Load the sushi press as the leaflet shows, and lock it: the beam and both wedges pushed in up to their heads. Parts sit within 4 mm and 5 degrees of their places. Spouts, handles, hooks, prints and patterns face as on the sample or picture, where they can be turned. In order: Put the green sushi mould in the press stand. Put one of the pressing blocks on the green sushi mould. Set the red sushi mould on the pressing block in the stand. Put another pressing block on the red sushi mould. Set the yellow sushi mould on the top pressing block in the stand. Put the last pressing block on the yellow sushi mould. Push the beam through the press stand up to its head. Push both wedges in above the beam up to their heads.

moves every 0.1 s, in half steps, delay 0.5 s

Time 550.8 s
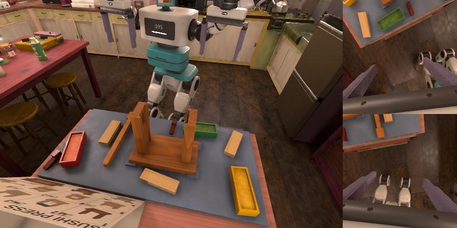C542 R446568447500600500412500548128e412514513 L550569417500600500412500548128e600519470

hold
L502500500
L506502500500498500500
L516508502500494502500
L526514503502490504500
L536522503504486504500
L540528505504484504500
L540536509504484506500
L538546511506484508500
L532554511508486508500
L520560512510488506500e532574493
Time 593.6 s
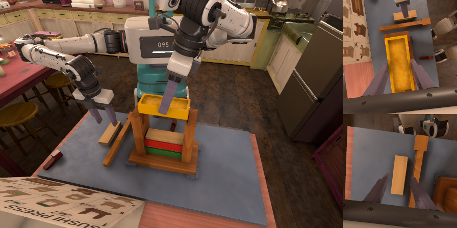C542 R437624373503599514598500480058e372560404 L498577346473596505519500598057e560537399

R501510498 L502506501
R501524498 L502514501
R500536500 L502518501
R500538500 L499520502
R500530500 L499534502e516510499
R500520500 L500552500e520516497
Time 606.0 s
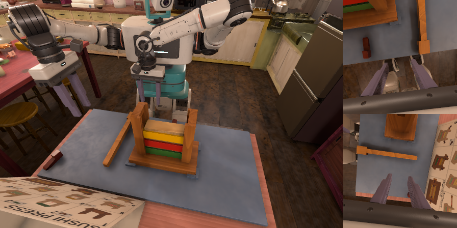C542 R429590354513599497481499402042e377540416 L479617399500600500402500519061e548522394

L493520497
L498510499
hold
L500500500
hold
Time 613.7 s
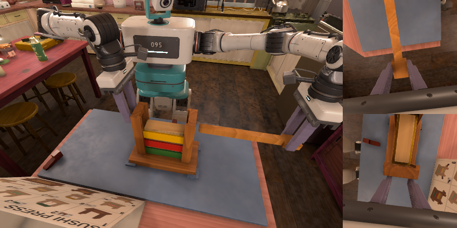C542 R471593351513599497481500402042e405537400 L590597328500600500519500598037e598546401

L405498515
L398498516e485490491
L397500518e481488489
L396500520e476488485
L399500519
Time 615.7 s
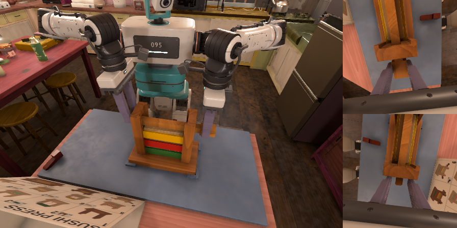C542 R471593351512599497481500402042e405537400 L530598340501600500519500598037e582540393

hold
hold
R509498500 L488500503
R502498501 L493500501501500503500
R489498504 L495500502
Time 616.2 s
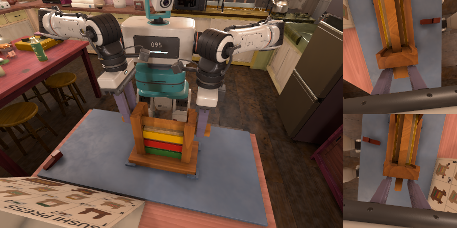C542 R471594351511599498481500402042e406537400 L527598340501600500519500598037e580540392

R472500507499504497500 L497500501500500500521
R448500513500518500500
R427498519502536501500e438490533
R409498526501552503500e428486546
R396500529503560503500e427488552
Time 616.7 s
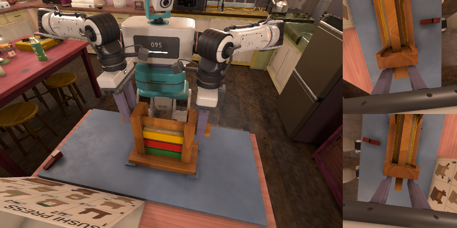C542 R471593351513599497481500402042e405537400 L527598340501600500519500598037e580540392

R393502526505564504500
R396506516505566504500
R403526495505566504500
R411548474505566504500e476514513 L501498498
R416560463505566503500e486518502 L505484498
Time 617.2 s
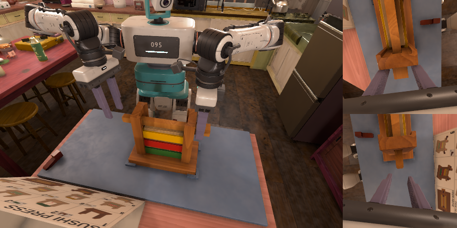C542 R452593356510599493452499412042e391535408 L527598341501600500519500598058e580540392

R419562460505566503500e490522498 L509464500500500500485
R417562464505564503500e492526494 L509430500
R420560463504564502500e494526493 L507402499
R422560464504564502500e496526489 L502382501e465450513
R426560466504560502500e500528487 L498380508500496500500e458444516
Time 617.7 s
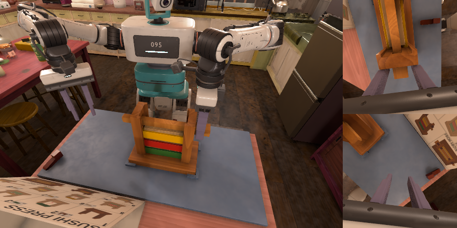C542 R424602354503600494407500462042e376538418 L527597340501600500519500598058e580539392

R436552471503552499500e501526487 L481402542500478500500e473438529
R451544477503540499500 L465438576500460500500e498446539
R471534487500524500500 L459490593500446500500e521466536
R487528494499510502500 L460540592500436500500e533486529
R496516498 L466582577502434501500e536502517
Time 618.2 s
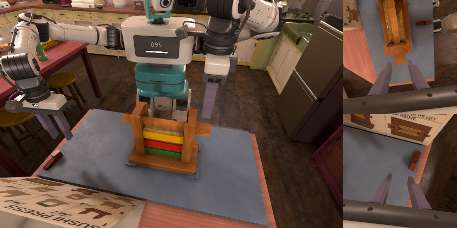C542 R402619344500600499402500521042e375546415 L528570341500600500518500598043e574528395

R500508500 L471606562502436501500e530510507
L477618555502438501500e524522496
L476618553501440503500e518524491
L476616551501440503500e507516490
L476614551501438503500e496510489
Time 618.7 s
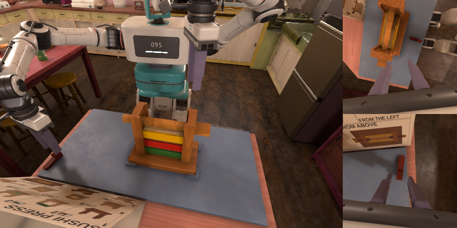C542 R395628341500600500409500541042e376550413 L519569361501600499474501597043e577520403

L476612551501440503500e485508484
L478606547501444503500e475506482
L482590540501452503500
L487574529500464500500
L492552516500478500500
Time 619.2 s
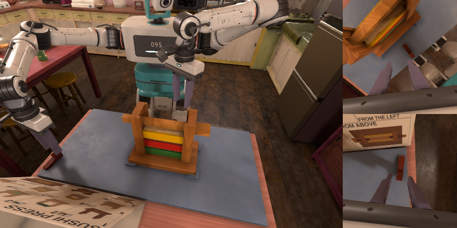C542 R395628341500600500409500541042e376550413 L513600376501600500426501567043e582524402

L497534507499490502500
L499518502
L499508502
L500502500
hold
